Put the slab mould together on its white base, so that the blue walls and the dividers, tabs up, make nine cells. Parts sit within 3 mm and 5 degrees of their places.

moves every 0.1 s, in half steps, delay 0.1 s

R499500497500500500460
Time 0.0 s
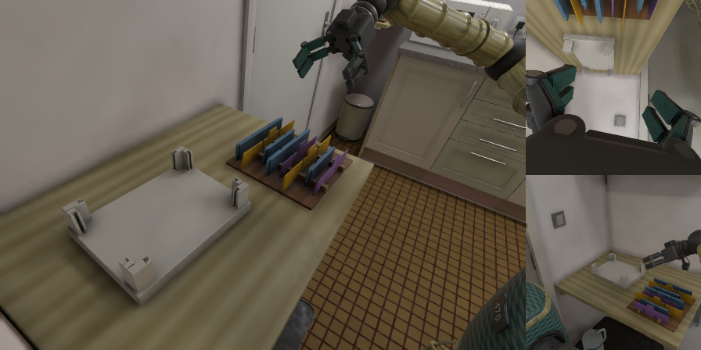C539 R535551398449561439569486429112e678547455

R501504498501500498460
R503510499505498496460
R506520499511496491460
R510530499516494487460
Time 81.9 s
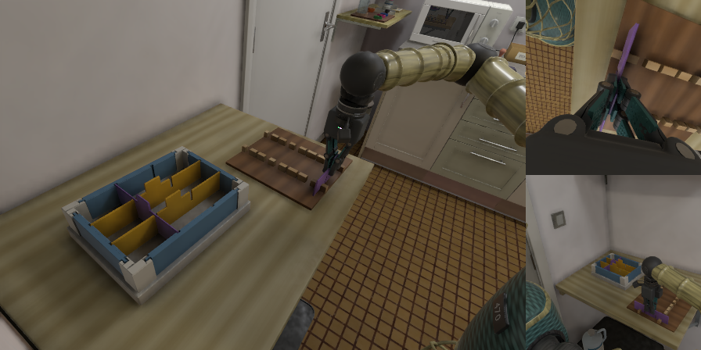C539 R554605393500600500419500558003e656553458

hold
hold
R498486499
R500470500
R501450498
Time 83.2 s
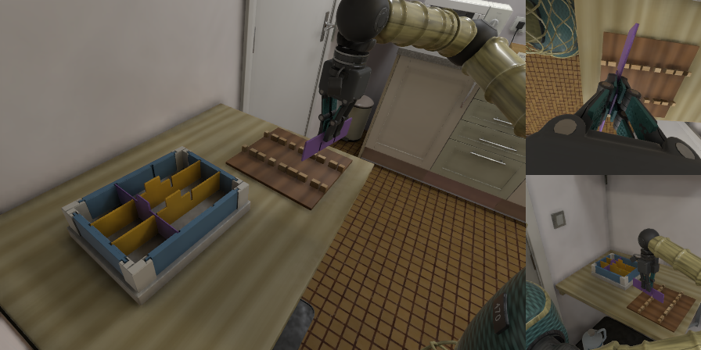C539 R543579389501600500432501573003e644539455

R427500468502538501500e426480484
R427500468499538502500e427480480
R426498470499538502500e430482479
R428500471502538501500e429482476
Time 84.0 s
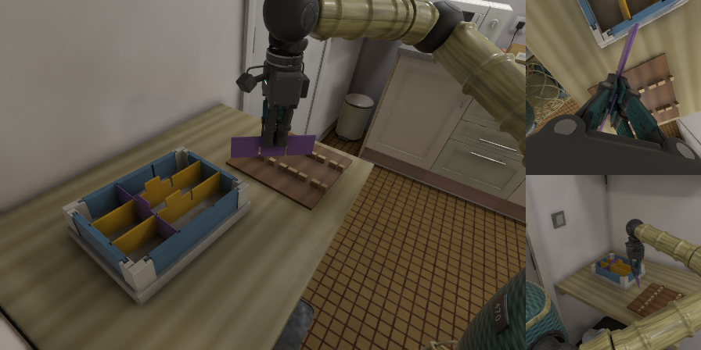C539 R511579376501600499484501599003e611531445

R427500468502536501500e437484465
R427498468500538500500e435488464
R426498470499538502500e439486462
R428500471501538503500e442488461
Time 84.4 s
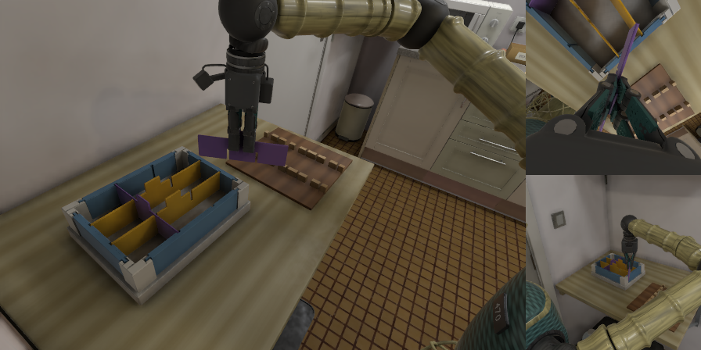C539 R495578369501600499513501599003e596528437

R429500469501538503500e441490458
R427498468499538502500e441490455
R428498471500536500500e442492454
R436502474502532501500e450494457
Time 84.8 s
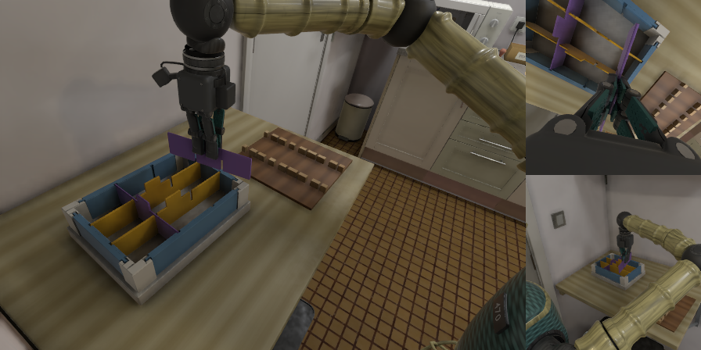C539 R479578362501600498541501591003e582525428

R446506476501528503500e459500465
R462508484501522503500
R477510492499514502500
R489506495
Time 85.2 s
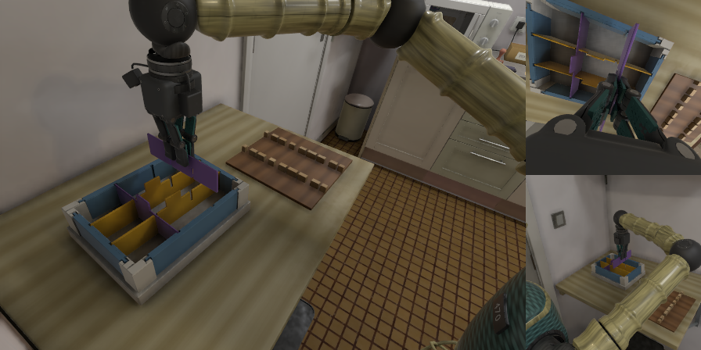C539 R468580358500600499558501582003e572525420

R497502498
hold
hold
R500506500
R500512500
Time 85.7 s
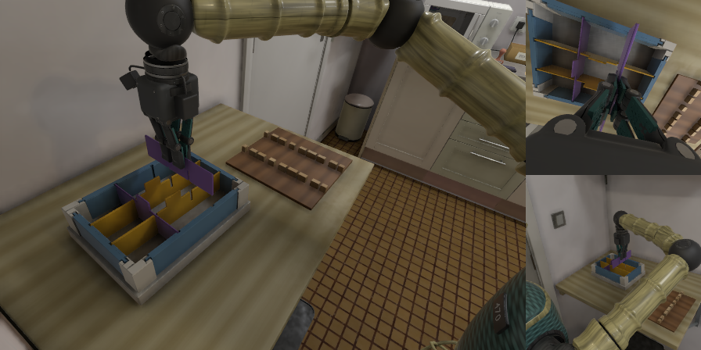C539 R467581358500600498559501581003e572525419

R500522500
R500526500
R500524500e498512503
R503520499e498512503
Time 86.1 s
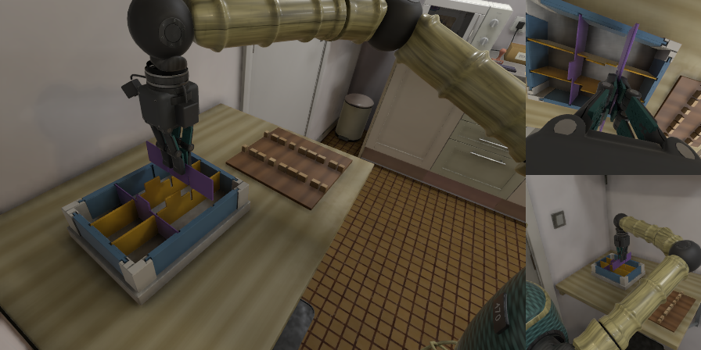C539 R467585358500600498559501581003e571526419

R503516499e498510503
R500510500e499506502
Re497506501
R500502500
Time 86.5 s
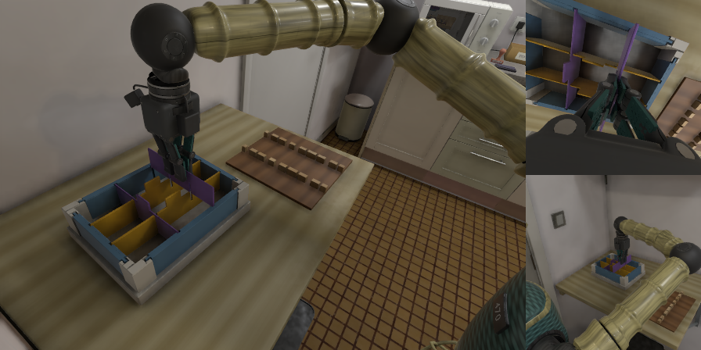C539 R467589358500600498559501581003e571529420

R500500500
hold
hold
R500506500
R500514500
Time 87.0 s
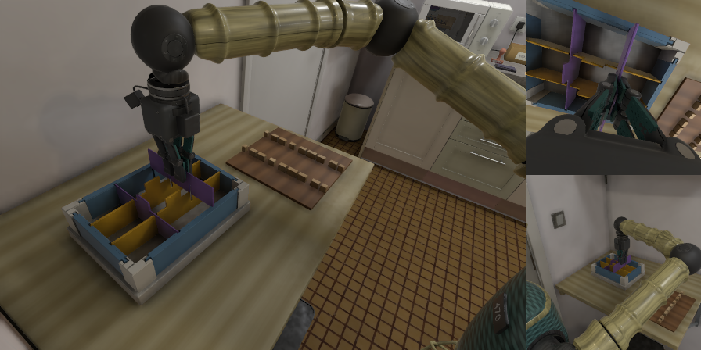C539 R467589358500600498559501581003e571529420

R500526500
R501536498
R501536498
R500532500e495520504
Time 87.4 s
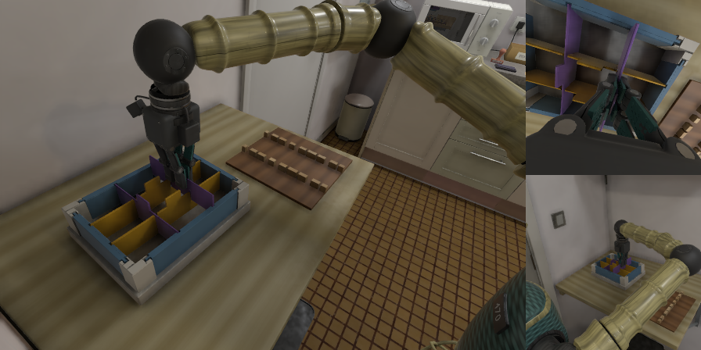C539 R467595358500600498559501581003e571531421

R500524500
R500516500500500500510
R501506498
hold
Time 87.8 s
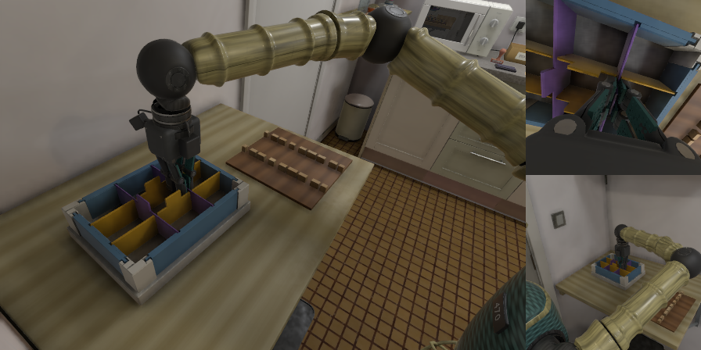C539 R467600358500600498559501581011e570534421

hold
hold
hold
R500486500
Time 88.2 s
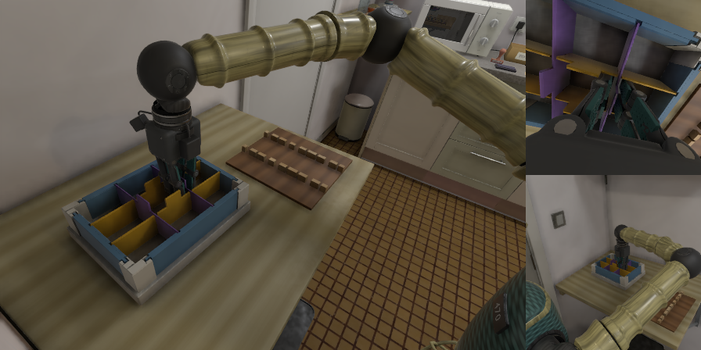C539 R467600358500600498559501581016e570534421

R500470500500500500534
R499448497e503480495
R502432497e504474493
R514432497e511470498
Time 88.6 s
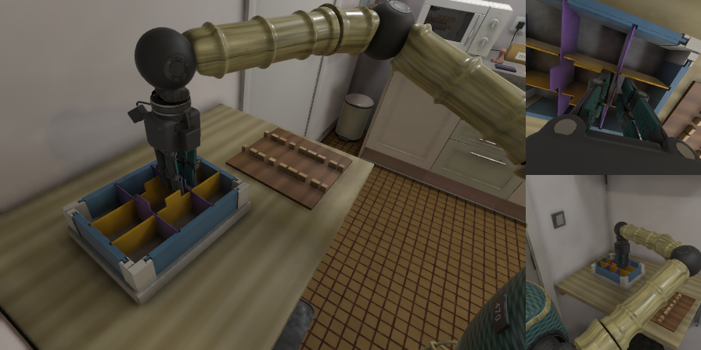C539 R467594358500600498559502581032e570531421

R528440497e521468505
R552454494e535470516
R574468487e544478527
R582472485e548480530
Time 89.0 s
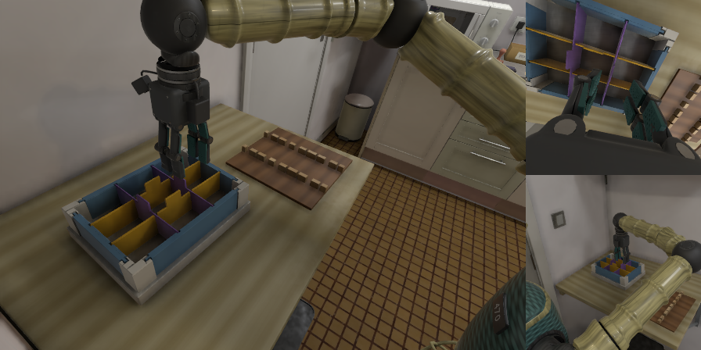C539 R474581357500600499559501581050e576524422

R578476487e547480527
R560482490501502498500e535486519
R538490494
R517498497
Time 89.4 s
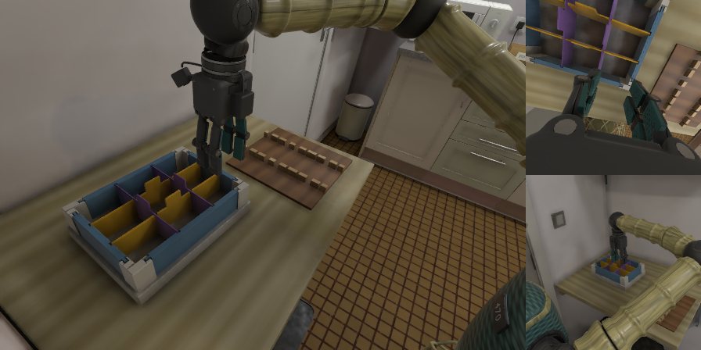C539 R490576354499600499559501581050e586520428

hold
hold
hold
hold
